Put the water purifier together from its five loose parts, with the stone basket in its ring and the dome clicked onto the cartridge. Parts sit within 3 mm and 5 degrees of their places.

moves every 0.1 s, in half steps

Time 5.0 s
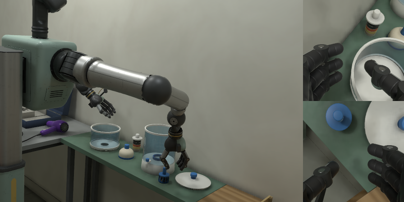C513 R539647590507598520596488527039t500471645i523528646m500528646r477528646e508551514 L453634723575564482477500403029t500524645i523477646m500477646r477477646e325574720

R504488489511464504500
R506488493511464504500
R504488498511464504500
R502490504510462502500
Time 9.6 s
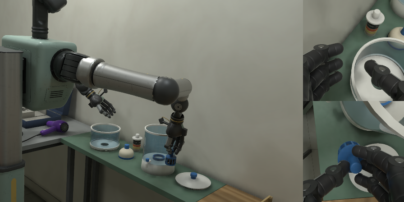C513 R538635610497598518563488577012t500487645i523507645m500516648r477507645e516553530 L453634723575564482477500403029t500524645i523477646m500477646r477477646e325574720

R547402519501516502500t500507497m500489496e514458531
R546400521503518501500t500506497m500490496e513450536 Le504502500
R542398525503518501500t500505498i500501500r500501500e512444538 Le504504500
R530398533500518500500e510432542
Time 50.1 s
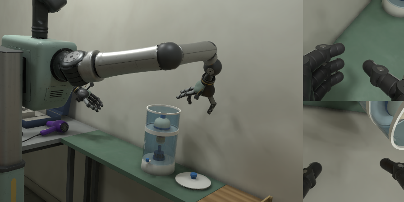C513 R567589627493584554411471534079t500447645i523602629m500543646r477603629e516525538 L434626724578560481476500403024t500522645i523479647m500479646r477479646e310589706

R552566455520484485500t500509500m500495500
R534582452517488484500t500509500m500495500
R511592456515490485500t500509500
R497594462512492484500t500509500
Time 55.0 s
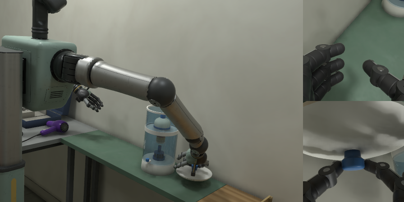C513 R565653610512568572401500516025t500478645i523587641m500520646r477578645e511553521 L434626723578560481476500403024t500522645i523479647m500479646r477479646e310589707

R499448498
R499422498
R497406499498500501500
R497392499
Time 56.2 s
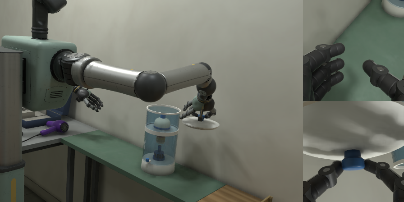C513 R565591610512569572401500516025t500478645i523587641m500520646r477578645e502546507 L434626723578560481476500403024t500522645i523479647m500479646r477479646e310589707

R453410527
R431446541
R413480551
R405502552
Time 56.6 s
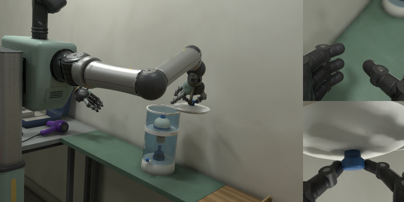C513 R552579618512569572401500516025t500478645i523587641m500520646r477578645e503545507 L434626723578560481476500403024t500522645i523479647m500479646r477479646e310589707

R405510552500500500500
R414512548
R423510544
R435508537
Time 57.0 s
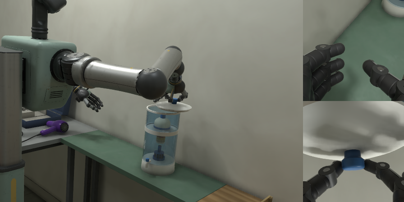C513 R533581629512569571401500516025t500478645i523587641m500520646r477578645e504544509 L434626723578560481476500403024t500522645i523479647m500479646r477479646e310589707

R446506530
R460504519
R474502511
R486500504
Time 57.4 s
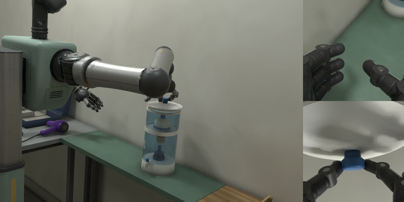C513 R524583634512569571401500516025t500478645i523587641m500520646r477578645e506544511 L434626724578560481476500403024t500522645i523479647m500479646r477479646e310589707

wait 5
R497498499
hold
hold
R498500516
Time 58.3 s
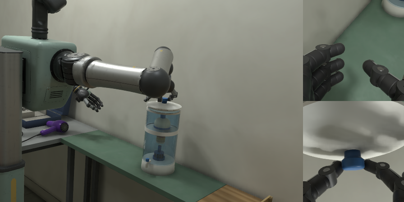C513 R524583634511569571401500516025t500478645i523587641m500520646r477578645e506544511 L434626724578560481476500403024t500522645i523479647m500479646r477479646e310589707

R498504531
R500506535
R499506529
R498506516
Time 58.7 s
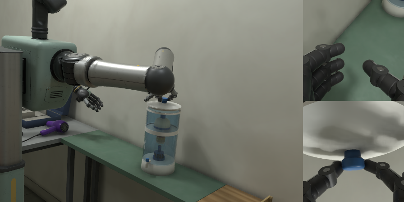C513 R524584641511569571401500516025t500478645i523587641m500520646r477578645e510543517 L434626724578560481476500403024t500522645i523479647m500479646r477479646e310589707

R497506503500500500500
R497506497
R498508496
R499512498
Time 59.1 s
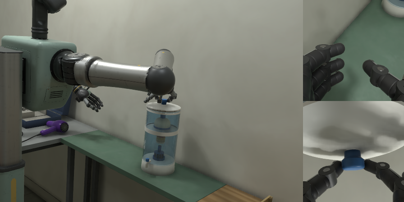C513 R524586642511569571401500516025t500478645i523587641m500520646r477578645e510543518 L434626723578560481476500403024t500522645i523479647m500479646r477479646e310589707

R500514500
R497508499
hold
hold
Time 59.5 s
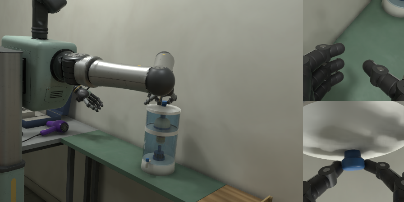C513 R524588642511569571401499516025t500478645i523587641m500520646r477578645e510543518 L434626724578560481476500403024t500522645i523479647m500479646r477479646e310589707

hold
Rt500509497m500486495
Rt500503499m500495499
R497496499t500499500m500501500
hold
Rm500501500
Rt500499500
Rt500497500m500503500
Rt500493500i500505497m500507500r500508496
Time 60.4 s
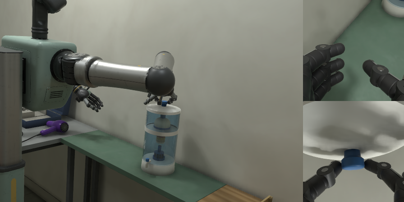C513 R524588642511569571401499516030t500475645i523587641m500522646r477578645e510543518 L434626724578560481476500403024t500522645i523479647m500479646r477479646e310589707

Rt500491500i500508494m500509500r500514493
Rt500493500i500511492r500514492
Rt500496500i500510492m500504500r500513491
R499496498i500508494r500511491
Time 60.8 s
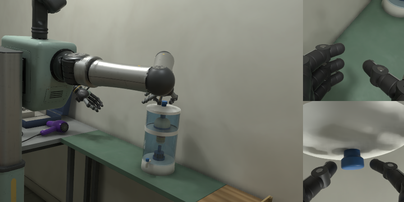C513 R524588642511569571401499516046t500467645i523598633m500531646r477593636e510543518 L434626724578560481476500403024t500522645i523479647m500479646r477479646e310589707

R497478493m500501500r500509493
R495456485i500503497
R496438467
R498432446502500499500t500498500m500502500
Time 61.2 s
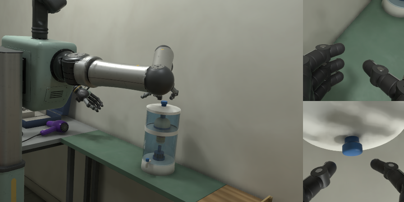C513 R524580639511569571401500516047t500467645i523602630m500532646r477602629e508542515 L434626724578560481476500403024t500522645i523479647m500479646r477479646e310589707

R503452418504500500500t500495500m500505500
R505476397506500499500t500491500m500509500
R509482391508500499500t500489500m500511500
R508474398510500498500t500488500m500511500e424540431
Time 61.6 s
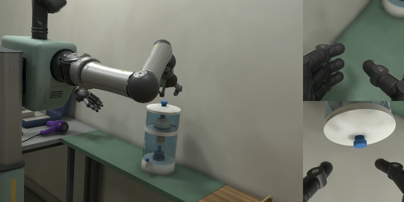C513 R525572619512565575401500516063t500459645i523602629m500540647r477602629e495547499 L434626723578560481476500403024t500522645i523479647m500479646r477479646e310589707

R505460417508500499500t500491500m500508500
R501448443508498499500m500505500
R502452469
R502464484502500499500
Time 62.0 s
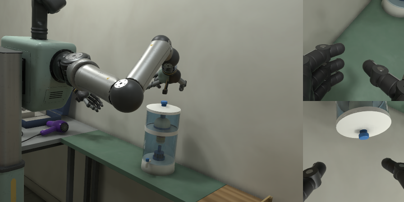C513 R526563605513561578401500516079t500451645i523602629m500547647r477602629e486552491 L434626723578560481476500403024t500522645i523479647m500479646r477479646e310589707

R499480494
hold
hold
hold
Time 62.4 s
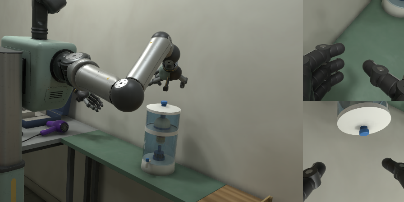C513 R527561604513561578401500516079t500451645i523602629m500548647r477602629e486552491 L434626723578560481476500403024t500522645i523479647m500479646r477479646e310589707

hold
hold
hold
hold
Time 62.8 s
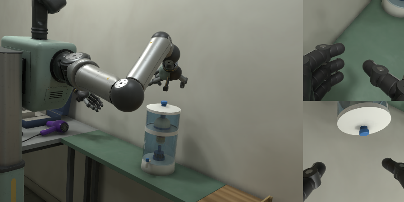C513 R527561604513561578401500516079t500451645i523602629m500548647r477602629e486552491 L434626724578560481476500403024t500522645i523479647m500479646r477479646e310589707

hold
hold
hold
hold
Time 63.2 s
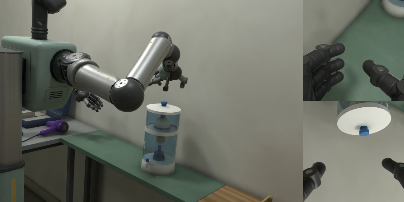C513 R527561604513561578401500516079t500451645i523602629m500548647r477602629e486552491 L434626724578560481476500403024t500522645i523479647m500479646r477479646e310589707

done
